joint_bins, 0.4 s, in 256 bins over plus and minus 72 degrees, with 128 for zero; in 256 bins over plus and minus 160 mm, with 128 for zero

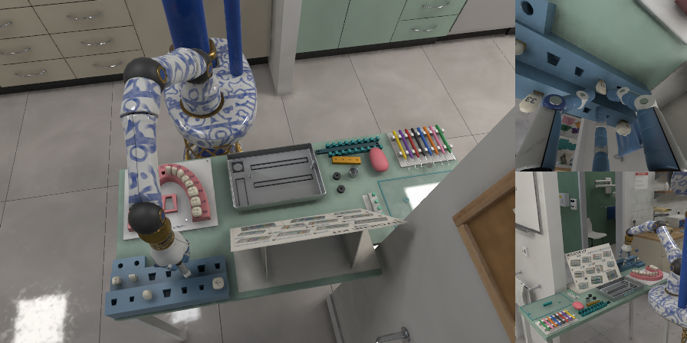R joints 29 46 23 70 -11 58 -95, 654 -133 91, 18 9 -98, 5 99 10, 22, tips 0 -19 146, 17 9 147, -17 9 146. Torso joints 541. Base. Camera 936 14 1030, -48 11 -87, 21 98 0

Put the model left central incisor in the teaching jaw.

128 131 127 131 127 123 128 41 128 128 128 128 128 128 128 128 128 128 128 128 128
